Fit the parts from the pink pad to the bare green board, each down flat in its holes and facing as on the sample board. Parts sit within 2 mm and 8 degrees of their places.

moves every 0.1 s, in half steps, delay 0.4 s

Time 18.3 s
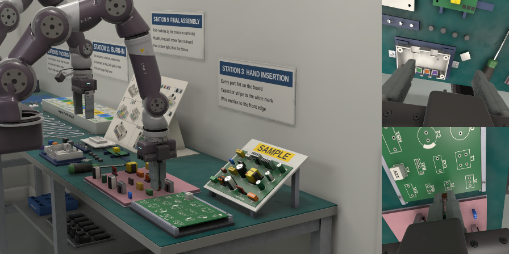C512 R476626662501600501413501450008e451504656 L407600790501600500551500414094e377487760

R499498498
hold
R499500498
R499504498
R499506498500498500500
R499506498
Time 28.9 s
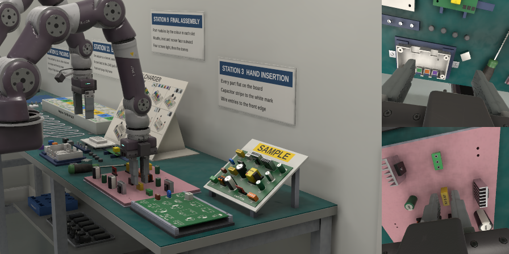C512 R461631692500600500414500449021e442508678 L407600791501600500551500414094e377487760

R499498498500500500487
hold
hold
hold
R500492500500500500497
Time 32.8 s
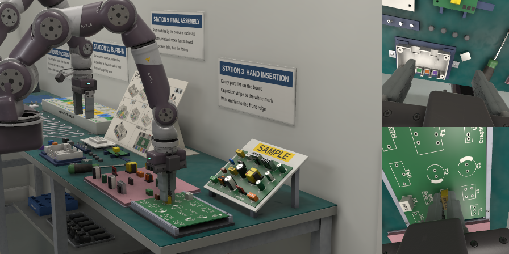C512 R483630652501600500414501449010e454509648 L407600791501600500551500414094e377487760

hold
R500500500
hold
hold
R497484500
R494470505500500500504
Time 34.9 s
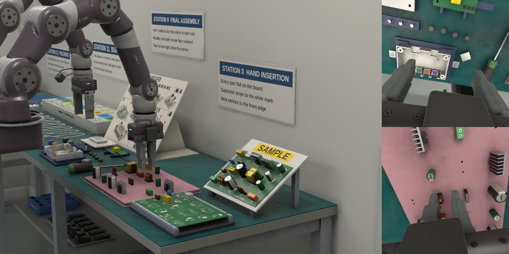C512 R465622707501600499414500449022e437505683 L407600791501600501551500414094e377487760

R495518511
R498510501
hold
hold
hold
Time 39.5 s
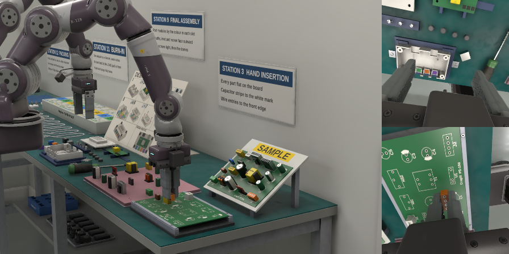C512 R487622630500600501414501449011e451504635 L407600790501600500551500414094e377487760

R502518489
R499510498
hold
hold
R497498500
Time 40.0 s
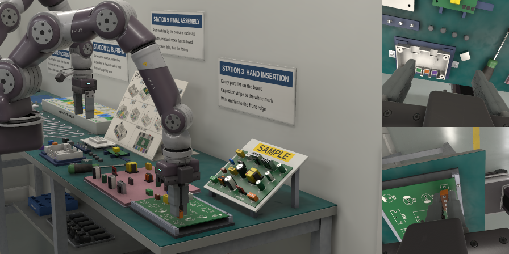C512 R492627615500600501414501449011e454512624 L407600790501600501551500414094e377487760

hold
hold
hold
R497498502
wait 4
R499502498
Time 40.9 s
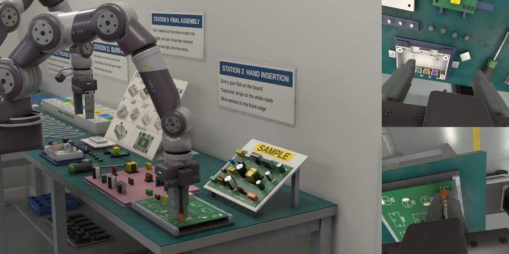C512 R492628615501600500414501449011e455513624 L407600790501600501551500414094e377487760

R499504498
R499506498
R497508500
R497508500
hold
R498500501
hold
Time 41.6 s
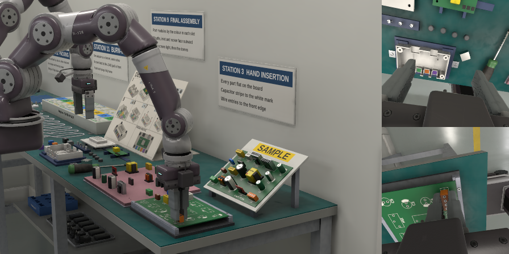C512 R492630614501600500414501449011e455514623 L407600790501600501551500414094e377487760

hold
R497500500500500500510
R497500500500500500508
hold
R500498500
hold
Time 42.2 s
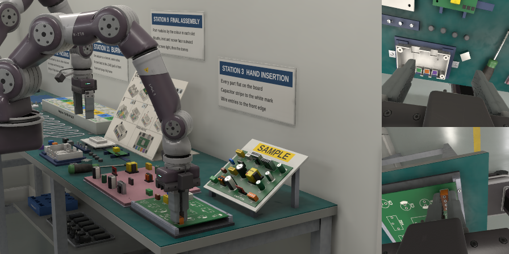C512 R492631614501600500414501449011e455515623 L407600790501600501551500414094e377487760

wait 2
R497486502
R495472506500500500497
R486466525
R476468552
R466478579
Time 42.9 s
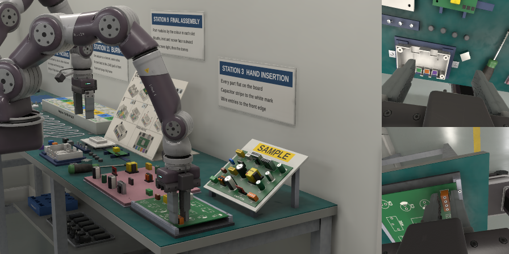C512 R492631614501600500414501449019e456515623 L407600790501600501551500414094e377487760

R459488596
R454494604
R453496606
R454498604
R454500604
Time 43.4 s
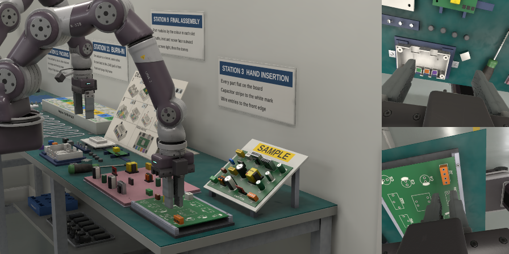C512 R487624625501600500414501449016e452507631 L407600790501600501551500414094e377487760

R454500604
R454498604
R454498604
R454498604
R456500606
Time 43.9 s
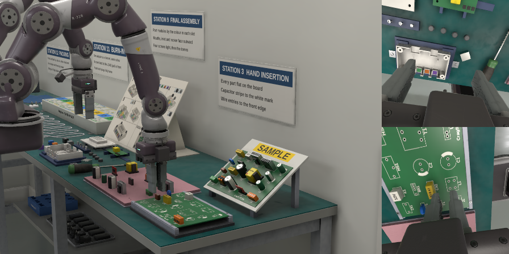C512 R475624653501600499414500449016e448502650 L407600790501600501551500414094e377487760

R456500603
R460502595
R463504586
R470510568
R477516551
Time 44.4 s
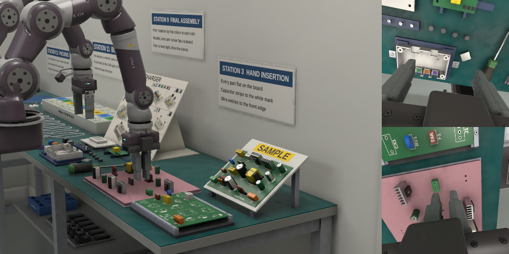C512 R463624682501600499414500449016e441502670 L407600791501600501551500414094e377487760

R486516532
R493514515
R498508504
hold
hold
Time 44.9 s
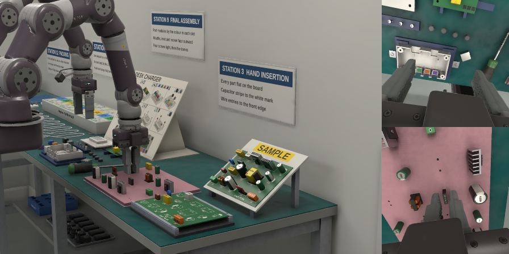C512 R454626703500600500414500449016e434505684 L407600791501600500551500414094e377487760

hold
hold
hold
R500500497
hold
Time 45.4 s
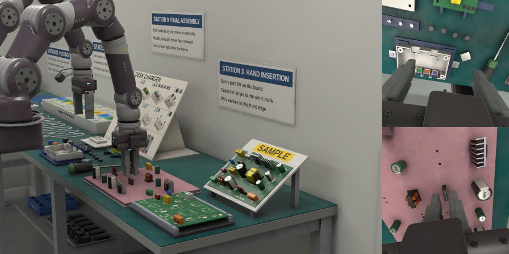C512 R454628705500600500414500449016e434507685 L407600791501600500551500414094e377487760

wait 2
R498510497
R499522498502502499500
R499524498
R499518498
R499508498
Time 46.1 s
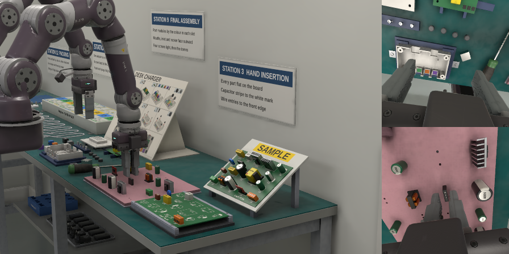C512 R454629705500600500414500449016e434507685 L407600791501600500551500414094e377487760

hold
hold
R499498498500500500484
hold
hold
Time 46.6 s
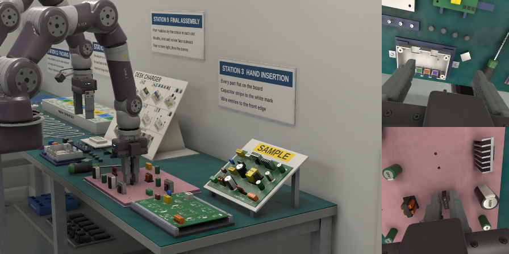C512 R454633705501600501413501450016e436511687 L407600791501600500551500414094e377487760

hold
R499494498
R499484498
R500470497500490500500
R500458497500474500500
R508452484500456500500
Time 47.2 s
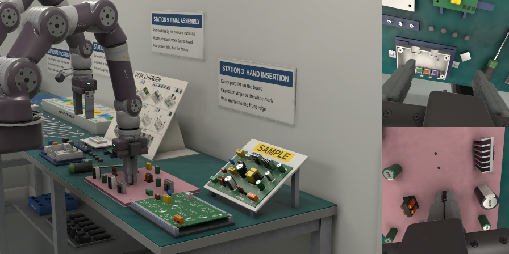C512 R454633705500600501413501450006e436511687 L407600791501600500551500414094e377487760

R523452464500438500500
R537462446498422501500
R546478437497408500500
R548490433499402498500
R548496433499402498500
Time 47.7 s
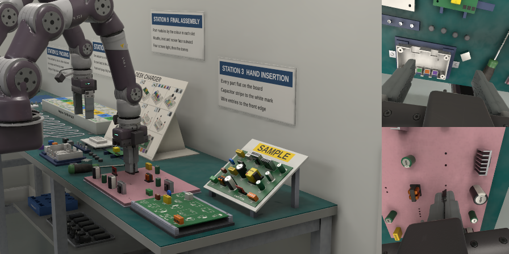C512 R455623703501600502429502430006e433504683 L407600791501600500551500414094e377487760

R547500432497402500500
R548500430497400500500
R548500430499402498500
R548500430499402498500
R548502433499402498500
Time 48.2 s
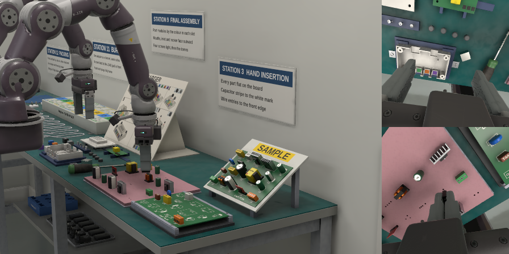C512 R468619686500600501508501400006e439500671 L407600791501600500551500414094e377487760

R550504432499400498500
R546510434499400498500
R539516442497402500500
R530524456499406498500
R519530472499412498500
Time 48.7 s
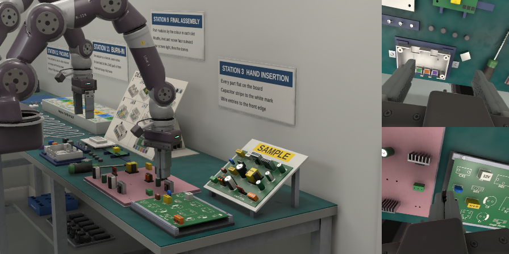C512 R481619668500600501585501448006e447502659 L407600791501600500551500414094e377487760

R509528486499428498500
R504518495499446498500
R499510498499466498500
R497504500500486497500
R497500500502496499500
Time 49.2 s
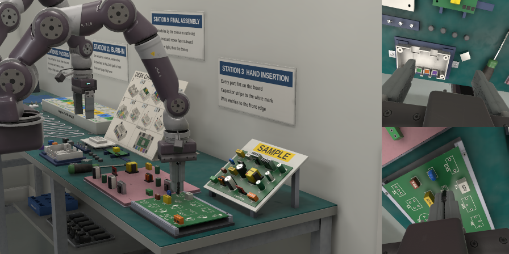C512 R490626656500600500595500531006e453508650 L407600790501600501551500414094e377487760

hold
hold
hold
hold
hold
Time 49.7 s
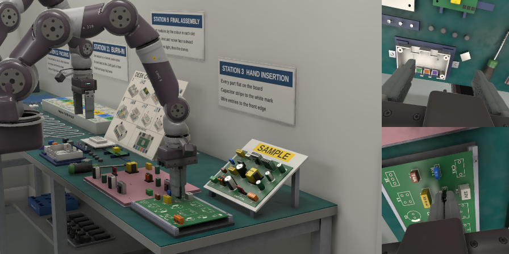C512 R490628656501600500586499551006e455511650 L407600790501600500551500414094e377487760

R498498501
hold
hold
R497498500
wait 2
R497502500
R497506500
R499506498
R500506500
R498506501
R497506500
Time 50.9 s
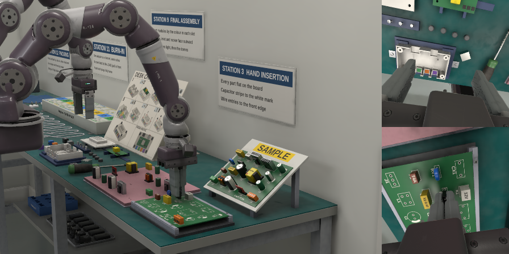C512 R490628656501600501586499551006e455511650 L407600790501600501551500414094e377487760

hold
hold
R497500500498500501510
R497500500498500501508
R500500500
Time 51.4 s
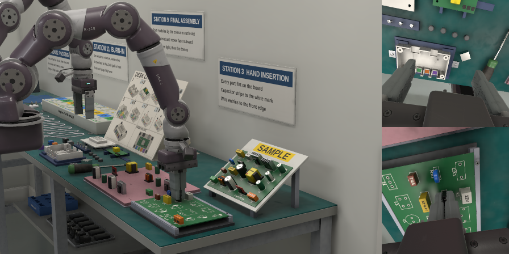C512 R490630656501600501586499551006e455513651 L407600790501600501551500414094e377487760

hold
hold
hold
R497484500
R497470502
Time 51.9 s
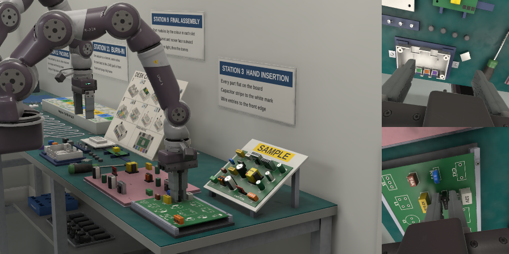C512 R490631656500600500586500551014e456513651 L407600791501600500551500414094e377487760

R491462521
R481460546500500500512
R471468573
R465482595
R462492604
R460498605
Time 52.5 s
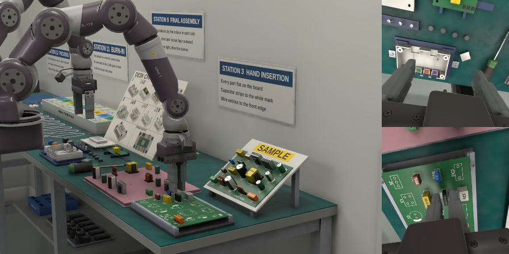C512 R489624659501600500586500551014e453509652 L407600790501600501551500414094e377487760

R463502596
R468508585
R475514568
R480520551
R489520530
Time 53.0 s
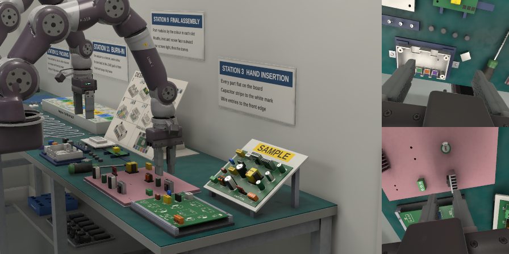C512 R479621686501600499586500551026e446505667 L407600791501600501551500414094e377487760

R494516512
R497508502
hold
hold
hold
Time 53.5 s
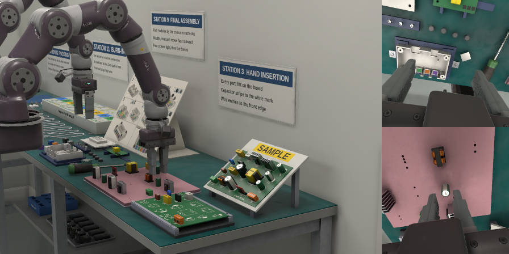C512 R474626700500600500586500551026e443509678 L407600791501600500551500414094e377487760

hold
hold
R500500497
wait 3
R499510498
R499524498503502500500
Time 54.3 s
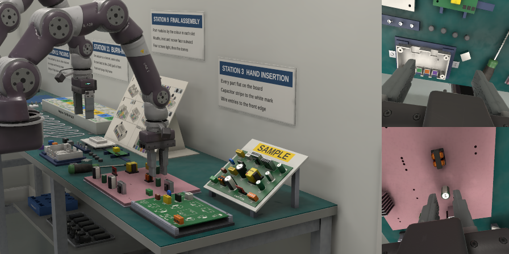C512 R474627700500600500586500551026e444510679 L407600791501600500551500414094e377487760

R499526498
R499520498
hold
R499502498
hold
hold
